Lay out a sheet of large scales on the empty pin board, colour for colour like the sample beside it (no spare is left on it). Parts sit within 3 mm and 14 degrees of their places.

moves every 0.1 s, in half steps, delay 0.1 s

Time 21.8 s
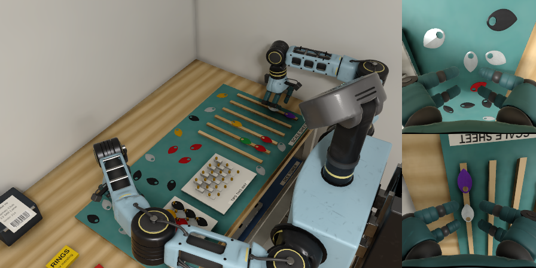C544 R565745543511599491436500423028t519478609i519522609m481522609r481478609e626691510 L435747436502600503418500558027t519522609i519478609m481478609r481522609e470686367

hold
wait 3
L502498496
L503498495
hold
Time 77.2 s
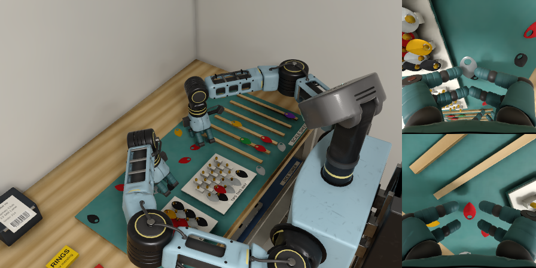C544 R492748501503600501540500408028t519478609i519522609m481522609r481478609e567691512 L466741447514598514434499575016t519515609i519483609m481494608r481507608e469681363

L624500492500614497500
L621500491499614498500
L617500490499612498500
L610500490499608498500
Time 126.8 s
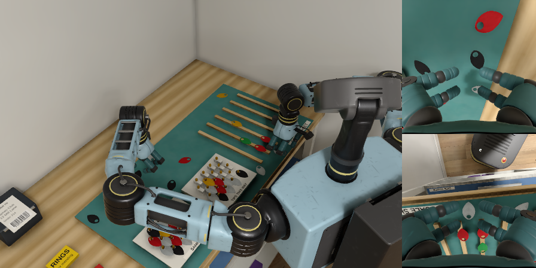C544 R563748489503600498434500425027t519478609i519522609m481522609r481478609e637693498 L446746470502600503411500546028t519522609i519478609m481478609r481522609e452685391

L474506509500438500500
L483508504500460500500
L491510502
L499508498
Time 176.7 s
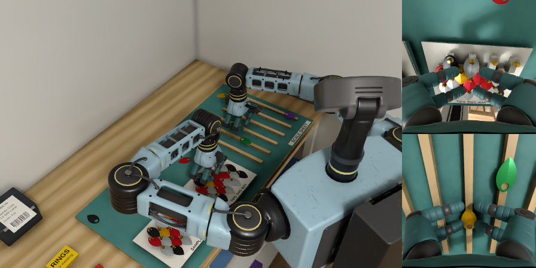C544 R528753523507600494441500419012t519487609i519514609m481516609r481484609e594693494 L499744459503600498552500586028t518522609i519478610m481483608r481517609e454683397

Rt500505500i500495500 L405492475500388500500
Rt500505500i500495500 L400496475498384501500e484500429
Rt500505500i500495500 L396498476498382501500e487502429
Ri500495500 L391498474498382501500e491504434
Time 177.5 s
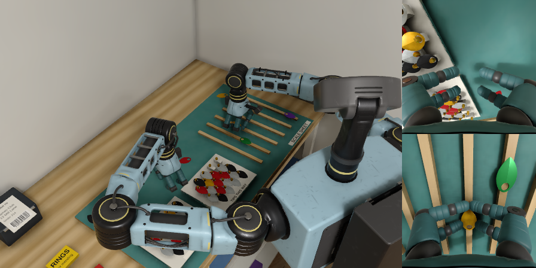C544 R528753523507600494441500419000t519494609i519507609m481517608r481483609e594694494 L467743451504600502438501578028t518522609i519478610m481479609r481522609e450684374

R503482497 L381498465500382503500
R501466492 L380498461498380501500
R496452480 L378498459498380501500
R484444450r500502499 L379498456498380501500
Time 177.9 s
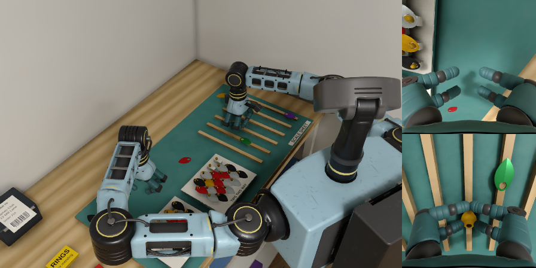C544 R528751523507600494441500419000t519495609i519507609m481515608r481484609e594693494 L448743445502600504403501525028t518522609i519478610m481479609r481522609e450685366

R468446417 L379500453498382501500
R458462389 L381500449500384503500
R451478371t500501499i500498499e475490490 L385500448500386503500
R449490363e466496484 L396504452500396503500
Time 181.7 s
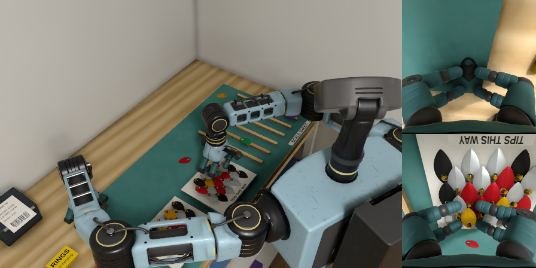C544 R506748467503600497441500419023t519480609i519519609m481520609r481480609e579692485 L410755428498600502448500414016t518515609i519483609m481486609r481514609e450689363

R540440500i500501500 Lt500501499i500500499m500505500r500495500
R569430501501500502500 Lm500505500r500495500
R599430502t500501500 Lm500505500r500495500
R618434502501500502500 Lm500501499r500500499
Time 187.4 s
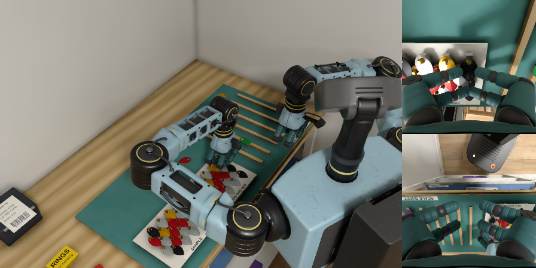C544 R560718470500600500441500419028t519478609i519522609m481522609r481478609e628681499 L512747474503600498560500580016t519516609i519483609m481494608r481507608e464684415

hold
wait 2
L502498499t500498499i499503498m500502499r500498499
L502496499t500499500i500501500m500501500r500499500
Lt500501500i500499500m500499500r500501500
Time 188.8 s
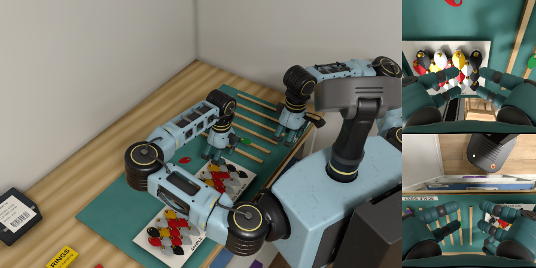C544 R560718470500600500441500419028t519478609i519522609m481522609r481478609e628681499 L509736470502600499560500580027t519522609i519478609m481479609r481521609e461680410

L454422450500500503500
L462434456500500503500
L469448463500500503500r500501500
L477462473
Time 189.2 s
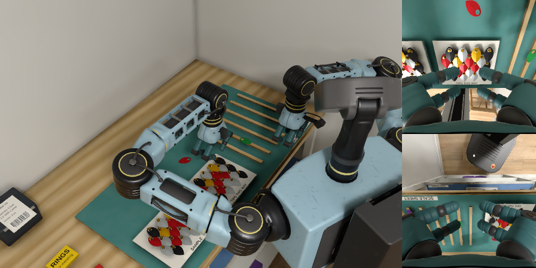C544 R560718469500600500441500419028t519478609i519522609m481522609r481478609e628682499 L502723462501600500560499580027t519522609i519478609m481478609r481521609e457675401

L484474482
hold
L498494494
hold
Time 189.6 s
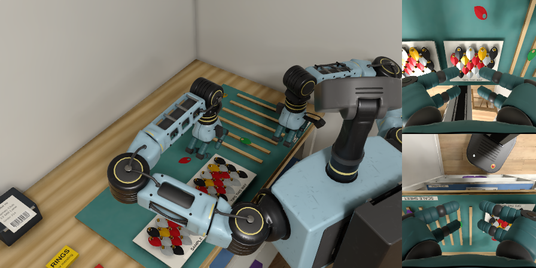C544 R560718470500600500441500419028t519478609i519522609m481522609r481478609e628682499 L499718459500600500560500580027t519522609i519478609m481478609r481522609e455674397

hold
hold
hold
hold
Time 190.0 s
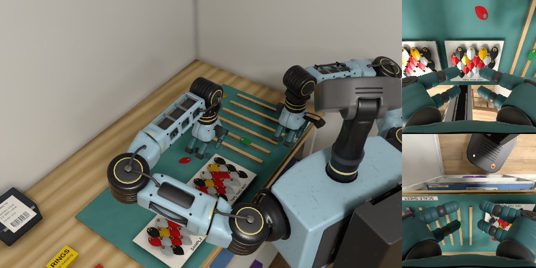C544 R560718470500600500441500419028t519478609i519522609m481522609r481478609e628681499 L498718459500600500560500580027t519522609i519478609m481478609r481522609e455674397

hold
hold
hold
hold
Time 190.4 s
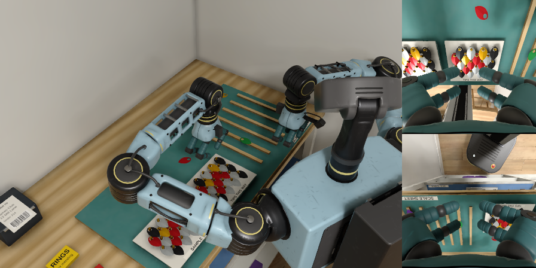C544 R560718470500600500441500419028t519478609i519522609m481522609r481478609e628681499 L498718459500600500560500580027t519522609i519478609m481478609r481522609e455674397

done
